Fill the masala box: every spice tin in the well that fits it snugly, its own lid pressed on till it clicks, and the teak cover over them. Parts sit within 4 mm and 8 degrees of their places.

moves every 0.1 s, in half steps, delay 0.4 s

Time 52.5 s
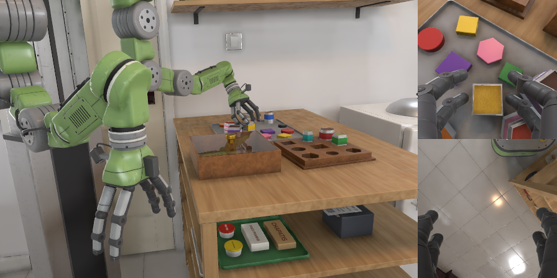C516 R461573376500600500548500588126t518426647i518574647m482574647r482426647e406537422 L534577592539582458427500432052t518534647i518466647m482466647r482534647e463529557

Lt500498500i500501500m500502500r500498500
Lt500491497i500514496m500513496r500486496
Lt500482494i500527490m500527490r500472490
Lt500478491i500532485m500535485r500465485
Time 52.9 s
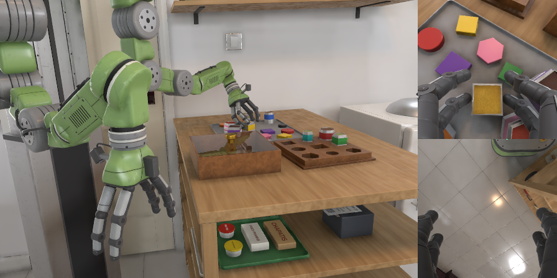C516 R461573376500600500548500588126t518426647i518574647m482574647r482426647e406537422 L534577592539582458427500432042t518529647i518471647m482470647r482530647e463529557

L497486496t500506503i500491503m500502501r500498500
L498466495m500502501
L508450479500504500500t500514505m500503501
L522446455500512500500m500505500r500497500
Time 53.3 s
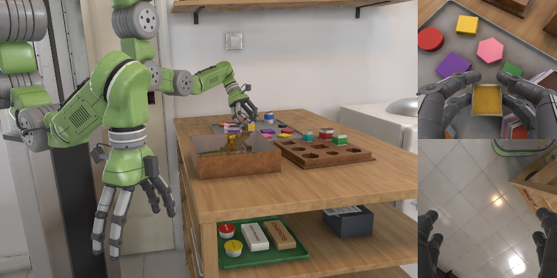C516 R461573376500600500548500588126t518426647i518574647m482574647r482426647e406537422 L533578592539582458427500432008t518515643i518490641m482473646r482526646e463529557

L532452433500518500500m500506499r500496500
L539464419500520500500m500506499
L542476414499522502500m500506499r500494499
L543482412500524500500m500507498
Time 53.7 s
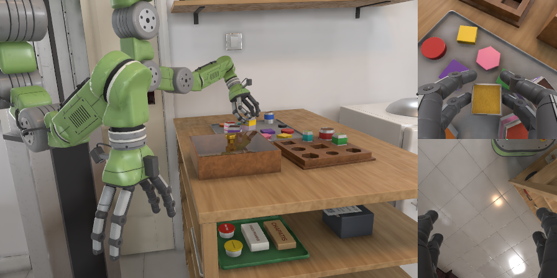C516 R461573376500600500548501588126t518426647i518574647m482574647r482426647e406537422 L535570589539582457425500434031t518524647i518477646m482471647r482528647e463527556

L545482413498524499500t500502500i500498500m500505498r500495498
L543484412498522499500
L543484412498522499500i500498500
L543486412500522500500r500494499
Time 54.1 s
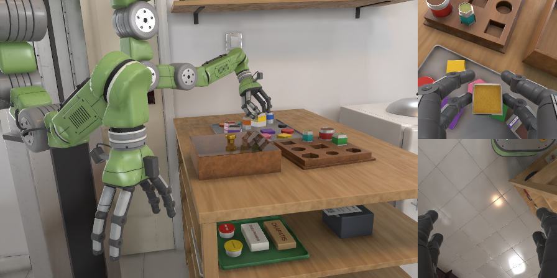C516 R461573376500600500548501588126t518426647i518574647m482574647r482426647e406537422 L544564571531582452416500446033t518525647i518476646m482473648r482528648e467523551

L541490416500522500500r500494499
L539494419499520497500
L532500433499518497500
L523504453500512500500m500506498
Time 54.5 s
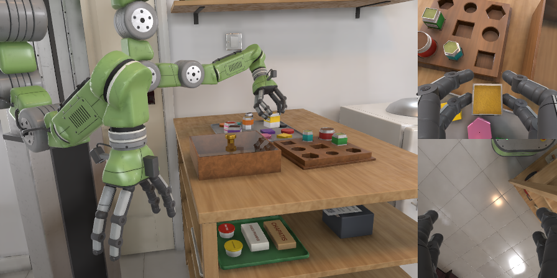C516 R461573376500600500548501588126t518426647i518574647m482574647r482426647e406537422 L553561552522582447408500461037t518527647i518474646m482473647r482528647e473521546

L511504472500506500500r500493498
L502500487
Lm500506499
hold
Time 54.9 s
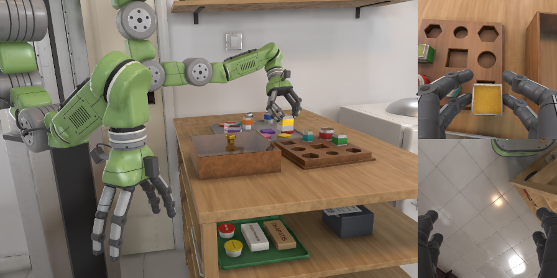C516 R461573376500600500548500588126t518426647i518574647m482574647r482426647e406537422 L561561537514582445403500475038t518527647i518473646m482472647r482528647e481519542

Lm500507499
L498502499
L499516497500502500500r500493499
L499530497
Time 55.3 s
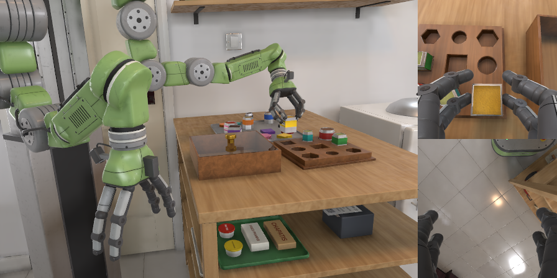C516 R461573376500600500548500588126t518426647i518574647m482574647r482426647e406537422 L563561534514582444403500476038t518527647i518473646m482472646r482527646e483519541

L499540497m500508499
L496542498
L496532498m500508498
L496520500m500508498
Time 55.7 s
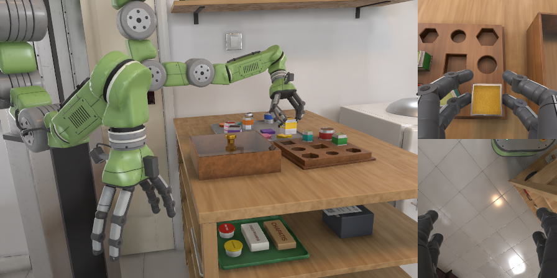C516 R461573376500600500548500588126t518426647i518574647m482574647r482426647e406537422 L563564534513582444403500477038t518527647i518473646m482472647r482527647e483520541

L497514501
L498512499t500503500i500497500m500505498r500495498
L496510498t500508500i500491500m500498499r500502499
Lt500509500i500491500m500495499r500504499
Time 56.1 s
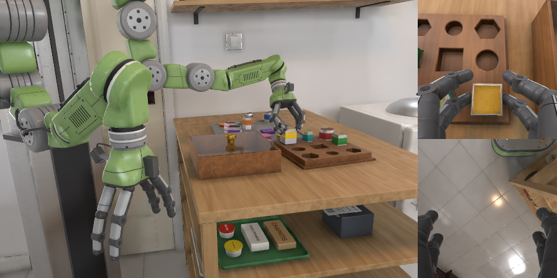C516 R461573376500600500548500588126t518426647i518574647m482574647r482426647e406537422 L563572534513582444403500477038t518527647i518473646m482473647r482528647e483523541

Li500493500m500494500r500505500
Lm500494500r500506500
Lm500495501r500505501
L498492499
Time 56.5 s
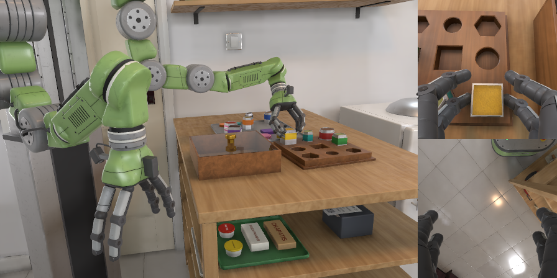C516 R461573376500600500548500588126t518426647i518574647m482574647r482426647e406537422 L563574534513582444403500477047t518532647i518469647m482472646r482529646e483525541

L498478499
L498462499t500497500i500503500m500503500r500497500
L498456499t500492500i500508500m500509500r500491500
L496460500t500488500i500512500m500512500r500488500
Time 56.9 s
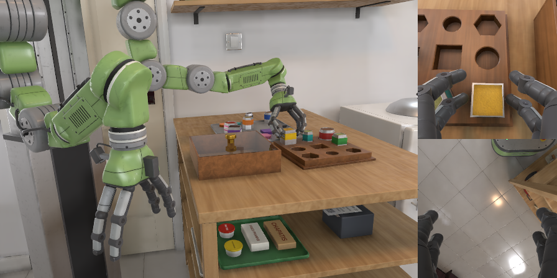C516 R461573376500600500548500588126t518426647i518574647m482574647r482426647e406537422 L563575534513582444403500477056t518536647i518464646m482466646r482534646e483525540

L496476500t500488500i500512500m500512500r500488500
Lt500488500i500512500m500512500r500487500
L498498499t500496499i500506499m500506499r500494499
Lt500484494i500523491m500523491r500477491
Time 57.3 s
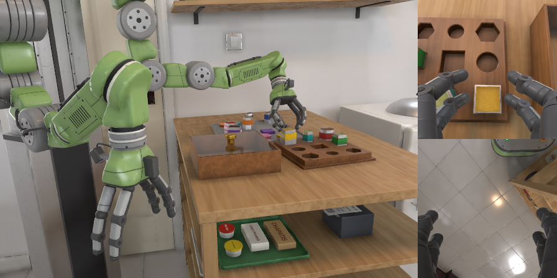C516 R461573376500600500548500588126t518426647i518574647m482574647r482426647e406537422 L563567534513582444403500477047t518531647i518468647m482469647r482531647e483522540

Lt500497500i500503500m500503500r500497500
Lt500493498i500510497m500510496r500489496
Lt500505503i500493504m500492504r500508504
Lt500503502
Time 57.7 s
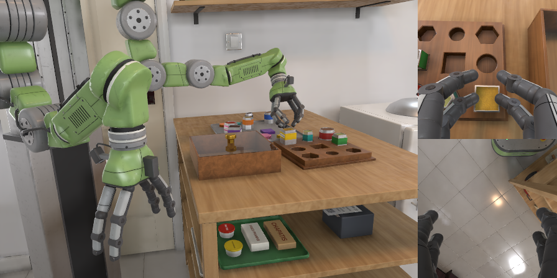C516 R461573376500600500548500588126t518426647i518574647m482574647r482426647e406537422 L563566534513582444403500477022t518519646i518481646m482482646r482518646e483521541

L498498499
hold
hold
L498500499
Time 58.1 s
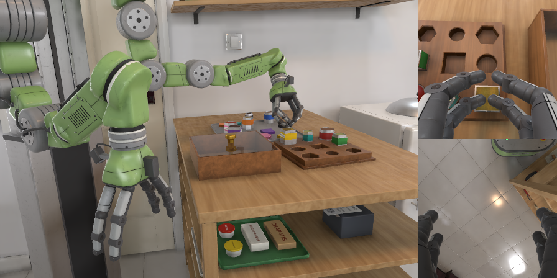C516 R461573376500600500548500588126t518426647i518574647m482574647r482426647e406537422 L563566534513582444403500477010t518514645i518488645m482489644r482511645e483520541

L498510499
L496520500
L496526500
L496538500
L497542501
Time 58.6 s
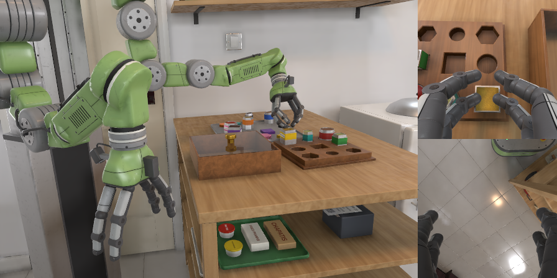C516 R461573376500600500548500588126t518426647i518574647m482574647r482426647e406537422 L563566534513582444403500477016t518516647i518484646m482484646r482516647e483521541

L496548500m500500501
L496540500
hold
hold
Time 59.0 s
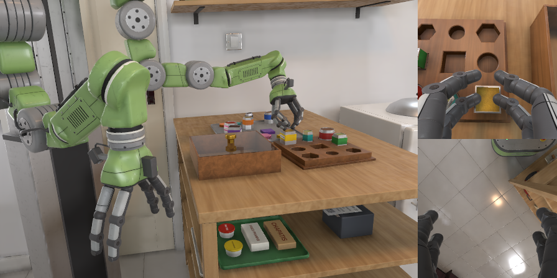C516 R461573376500600500548500588126t518426647i518574647m482574647r482426647e406537422 L563568534514582444403501477016t518516647i518484646m482484646r482516646e483522541

Lm500499502r500501502
L496530500r500501503
L496516500
L495498497t500503500i500497500m500495502r500504503
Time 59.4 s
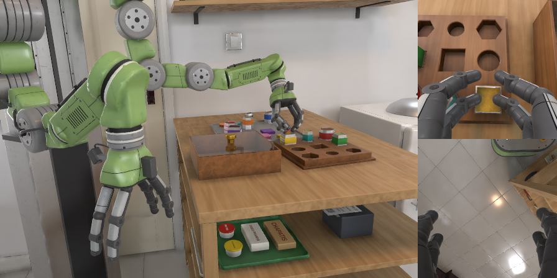C516 R461573376500600500548500588126t518426647i518574647m482574647r482426647e406537422 L563571534515582445403502476016t518516647i518484646m482485646r482516645e483523541

L496488498t500508500i500491500m500489501r500512502
L496478500t500513500i500486500m500481501r500520501
L491476514498494499500t500515500i500485500m500484499r500518499
L485482531498486499500t500510500m500491499r500510499
L477490551498476499500r500503499
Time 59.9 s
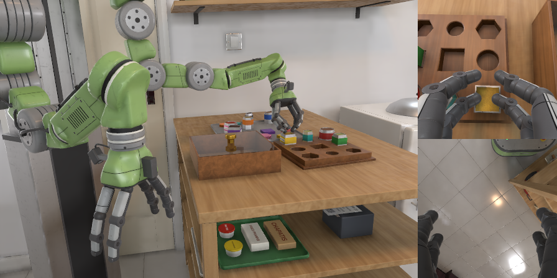C516 R461573376500600500548500588126t518426647i518574647m482574647r482426647e406537422 L563570534513582445403500477017t518517647i518484646m482484647r482515647e483523541

L475496566500470500500
L475498574500466500500
L473498578500464500500
L472498580500464500500
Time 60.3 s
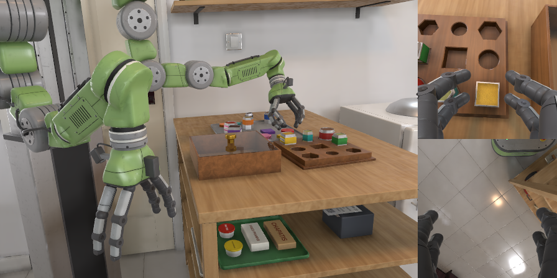C516 R461573376500600500548500588126t518426647i518574647m482574647r482426647e406537422 L562567537516582445404500472048t518533647i518468646m482466647r482534647e481521541

L472498580502464501500
L470500579502464501500
L471498577501464498500e472514511
L472498580501464498500e477514511
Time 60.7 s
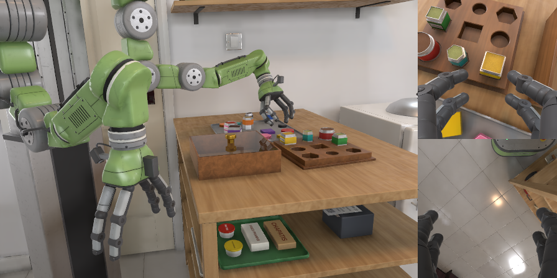C516 R461573376500600500548500588126t518426647i518574647m482574647r482426647e406537422 L557566552529581450414500450051t518534647i518466646m482466647r482534647e473523544

L473500578500464500500e479508512
L473498578502464501500e481506511
L470500579502464501500
L470500579500464500500
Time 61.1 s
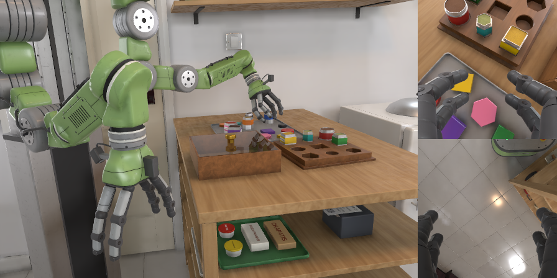C516 R461573376500600500548500588126t518426647i518574647m482574647r482426647e406537422 L552566570541582459430500429051t518534647i518466646m482466647r482534647e467525547

L472500580500462500500
L473500578502462501500
L471502577503464499500
L472504575503466499500
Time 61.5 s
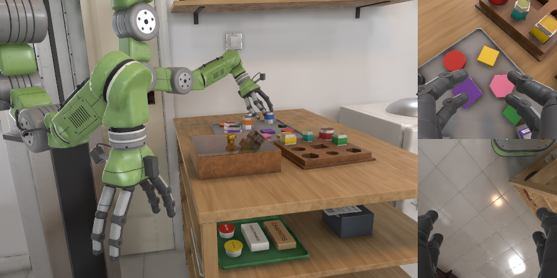C516 R461573376500600500548500588126t518426647i518574647m482574647r482426647e406537422 L547567588550582472451500413051t518534647i518466646m482466647r482534647e463527550

L475508570500468500500
L480506555500474500500
L483504539502482501500
L490502520503490499500
